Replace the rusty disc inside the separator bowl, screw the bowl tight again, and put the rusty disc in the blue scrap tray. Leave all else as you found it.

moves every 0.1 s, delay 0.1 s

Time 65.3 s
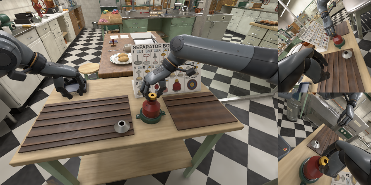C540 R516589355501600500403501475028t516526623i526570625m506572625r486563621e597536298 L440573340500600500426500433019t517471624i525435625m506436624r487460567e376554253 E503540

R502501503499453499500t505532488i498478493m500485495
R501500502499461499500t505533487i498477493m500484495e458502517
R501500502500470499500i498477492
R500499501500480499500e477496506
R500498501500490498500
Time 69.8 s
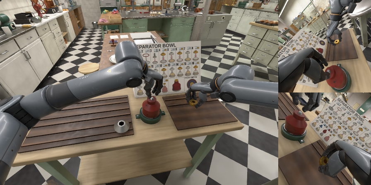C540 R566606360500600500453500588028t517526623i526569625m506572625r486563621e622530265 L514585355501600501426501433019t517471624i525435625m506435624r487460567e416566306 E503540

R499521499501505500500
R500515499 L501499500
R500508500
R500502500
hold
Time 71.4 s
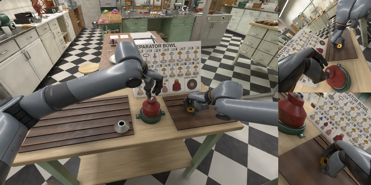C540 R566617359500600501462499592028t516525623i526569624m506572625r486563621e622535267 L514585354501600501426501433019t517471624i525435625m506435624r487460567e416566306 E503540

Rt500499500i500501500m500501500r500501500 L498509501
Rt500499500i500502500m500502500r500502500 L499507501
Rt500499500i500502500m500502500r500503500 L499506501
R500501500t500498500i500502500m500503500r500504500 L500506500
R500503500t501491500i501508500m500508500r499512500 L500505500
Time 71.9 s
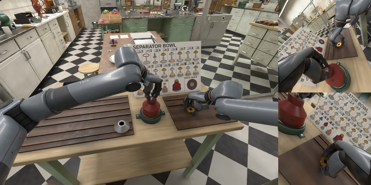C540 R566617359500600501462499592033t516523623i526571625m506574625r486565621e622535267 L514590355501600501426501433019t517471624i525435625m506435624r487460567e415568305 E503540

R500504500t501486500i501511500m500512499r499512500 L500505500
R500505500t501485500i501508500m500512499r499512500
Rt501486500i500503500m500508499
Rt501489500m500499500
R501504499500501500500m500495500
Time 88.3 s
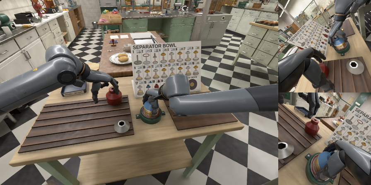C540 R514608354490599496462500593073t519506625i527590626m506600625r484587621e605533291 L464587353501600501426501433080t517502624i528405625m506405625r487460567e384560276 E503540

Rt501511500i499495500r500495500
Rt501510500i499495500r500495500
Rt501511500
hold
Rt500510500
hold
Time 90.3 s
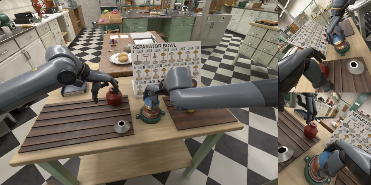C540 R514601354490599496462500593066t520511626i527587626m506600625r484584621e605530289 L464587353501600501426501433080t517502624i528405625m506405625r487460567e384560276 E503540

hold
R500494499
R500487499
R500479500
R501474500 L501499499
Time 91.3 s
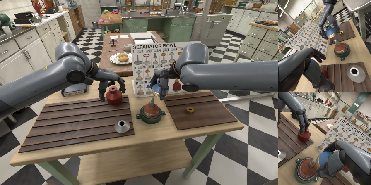C540 R524585359490599496462500593066t520511626i527587626m506600625r484584621e609522282 L474586354501600500426501433080t517502624i528405625m506405625r487460567e388562281 E503540

R546500521 L554499502
R545499520 L553499501
R545498519501500499500e506501492 L553500501
R545499519e504501494 L552505502
R545500520e503504497 L548512502
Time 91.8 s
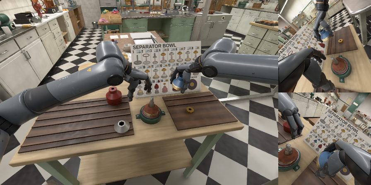C540 R549585370490599496462500593066t520511626i527587626m506600625r484584621e614525276 L503586355501600500426500433080t517502624i528405625m506405625r487460567e406566300 E503540

R543507519e502507501 L530528501501500499500
R540513518 L513541500
R529526513 L502540499
R517536508 L499531499
R509541504 L499524500
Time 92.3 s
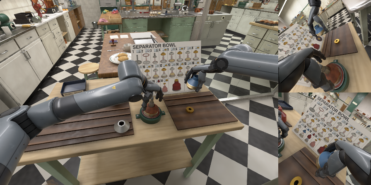C540 R569594380490599496462500593066t520511626i527587626m506600625r484584621e616529276 L515602356501600501426501433080t517502624i528405625m506405625r487460567e416574304 E503540

R503537501e498510508 L500517500
R500530499e498506506 L499509499
R499522499 L499502499
R500516499
R500512499 L500500500
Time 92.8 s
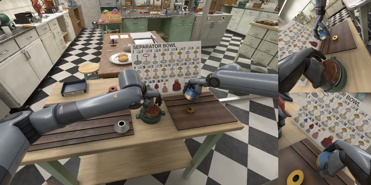C540 R571612380490599496462500593066t520511626i527587626m506600625r484584621e615535280 L514609356501600501426501433080t517502624i528405625m506405625r487460567e415577302 E503540

R500506500
hold
hold
hold
hold
hold
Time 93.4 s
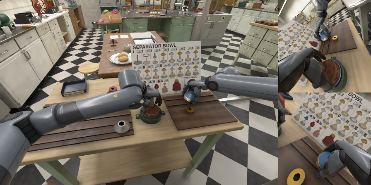C540 R571615381490599496462500593066t520511626i527587626m506600625r484584621e615536281 L514609356501600501426501433080t517502624i528405625m506405625r487460567e415577302 E503540

R500498500
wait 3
Lt500495500i500505500m500505500
hold
L499499499m500505500
Lt500496500i500505500m500505500
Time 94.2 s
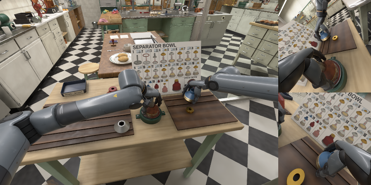C540 R571614381490599496462500593066t520511626i527587626m506600625r484584621e615536280 L514609356501600501426501433072t517498624i528409625m506409625r487460567e415577302 E503540

Lt500496500m500505500
Lt500496500i500505500m500505500
Lt500499500i500501500m500501500
Lt500498500r500500499
Lt500497500r500500498
Lr500500497
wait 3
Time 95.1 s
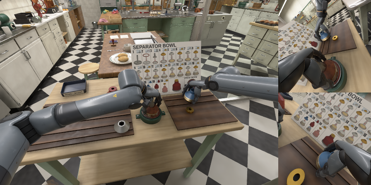C540 R571614381490599496462500593066t520511626i527587626m506600625r484584621e615536281 L514609356501600501426501433067t517496623i527412625m506413625r487460564e415577302 E503540

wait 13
L500499500
L500496500
L500493499
L500492499
L500493500
L499493500
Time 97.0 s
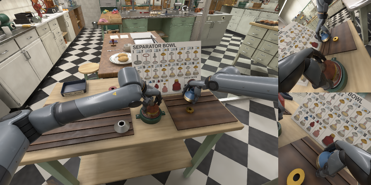C540 R571614381490599496462500593066t520511626i527587626m506600625r484584621e615536281 L514606356501600501426501433067t517496623i527412625m506412625r487460564e415576303 E503540

L499494500
hold
hold
L500500499
hold
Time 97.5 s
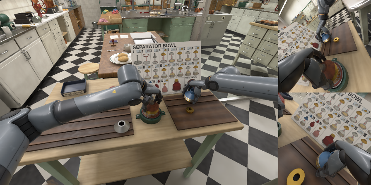C540 R571614381490599496462500593066t520511626i527587626m506600625r484584621e615536281 L514605356501600501426501433067t517496623i527412625m506412625r487460564e415576303 E503540

hold
L500494500
L500489500
L500484499
L499481499500499500500
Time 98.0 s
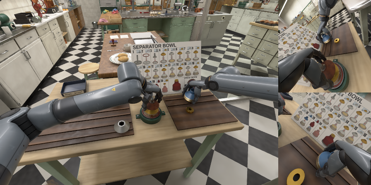C540 R571614381490599496462500593066t520511626i527587626m506600625r484584621e615536280 L514602356501600501426501433067t517496623i527412625m506412625r487460564e415575303 E503540

L498472500500497500500
L494465503500496500500
R500498499 L478470509500495501500
L462480517500495500500e479486492
L453490521500495500500
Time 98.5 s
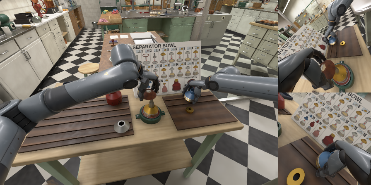C540 R571614381490599496462500593066t520511626i527587626m506600625r484584621e614536281 L507587359501600501431501428067t517496623i527412625m506412625r487460564e414568305 E503540

L450497522500495500500
L450500523500495500500
L451500523500494500500
L451500522500494500500
L451500522500495501500
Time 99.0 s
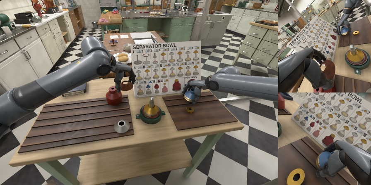C540 R571614380490599496462500593066t520511626i527587626m506600625r484584621e615536280 L481585371501600501438502421067t517496623i527412625m506412625r487460564e401565296 E503540

L450500523500495501500
L451500522500495500500
L450500522500495500500e490493491
L450500522500495500500e492492493
L451499522500495501500
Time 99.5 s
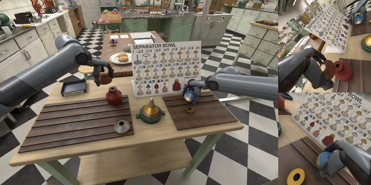C540 R571614380490599496462500593066t520511626i527587626m506600625r484584621e615536280 L453586383501600501446501416067t517496623i527412625m506412625r487460564e394562290 E503540

L451499523500495501500
L451499523500495500500
L451500522501495500500
L451500522501495501500
L451500522500494501500
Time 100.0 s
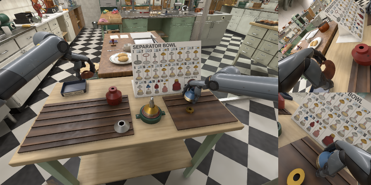C540 R571614380490599496462500593066t520511626i527587626m506600625r484584621e615536280 L425586395501600501454501411067t517496623i527412625m506412625r487460564e393560289 E503540

L452502522500493500500
L453508522500492500500
L458520519501493501500
L466531516501495501500
L478536510501496501500
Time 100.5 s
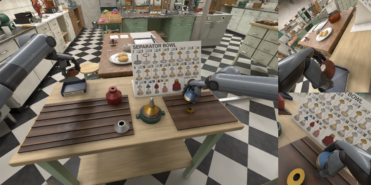C540 R571614380490599496462500593066t520511626i527587626m506600625r484584621e615536280 L400592406501600501465501406067t517496623i527412625m506412625r487460564e399559296 E503540

L490535505500496501500
L497529501500497501500
L500519500
L500509499501499500500
hold
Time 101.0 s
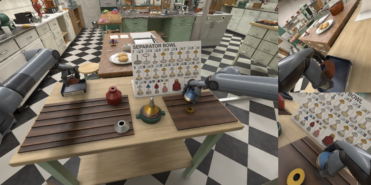C540 R571614380490599496462500593066t520511626i527587626m506600625r484584621e615536280 L396607408500600501470501405067t517496623i527412625m506412625r487460564e402564298 E503540

hold
hold
L500499500
L500500500e499496500
L498506497
L495512494500499500500
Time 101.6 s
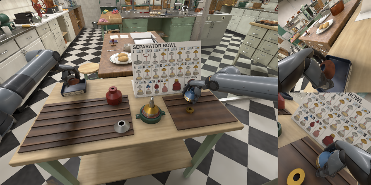C540 R571614380490599496462500593066t520511626i527587626m506600625r484584621e615536280 L396607408500600501470502405067t517496623i527412625m506412625r487460564e402565297 E503540

L495517495
L498517498
L500518499
L500515500
L500508499
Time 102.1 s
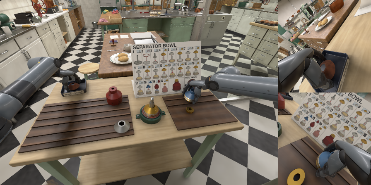C540 R571614380490599496462500593066t520511626i527587626m506600625r484584621e615536280 L395616406500600501471501404067t517496623i527412625m506412625r487460564e401568295 E503540

L500502499
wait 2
Lt501499500r500500499
Lt500499500r500500499
Lt500501500i500499500m500499500r500500501
Lt500501500i500498500m500498500r500500501
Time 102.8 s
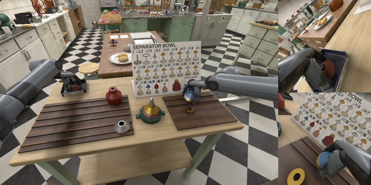C540 R571614381490599496462500593066t520511626i527587626m506600625r484584621e615536280 L394618406500600501471501404067t517496623i527412625m506412625r487460563e401569296 E503540

Lt500502500i500497500m500497500
Lt500503500i500497500m500497500
Lt500505500i500497500m500495500
Lt500505500m500495500
Lt500504500m500494500
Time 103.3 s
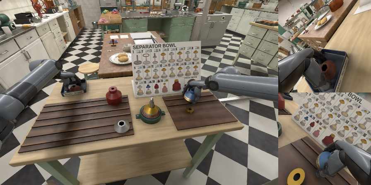C540 R571614381490599496462500593066t520511626i527587626m506600625r484584621e615536281 L394618406500600501471501404073t516499623i528408625m506410624r487460564e401569296 E503540

Lt500503500
Lt500501500m500495500
Lt500499500
L500499500t500498500
L500492500500498500500m500497501
L500482500500497500500
L499467500500495500500m500500501
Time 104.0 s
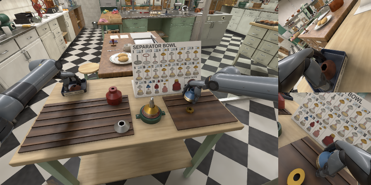C540 R571614380490599496462500593066t520511626i527587626m506600625r484584621e615536280 L395617406500600502472502404078t516501623i528408625m506405625r487460564e401569295 E503540

L500455499500492500500m500502500r500500501
L504449496500491500500t500499500m500503499r500500502
L509452492500491500500
L521468481500490500500e480488481
L534487470500490499500r500500501e476496474
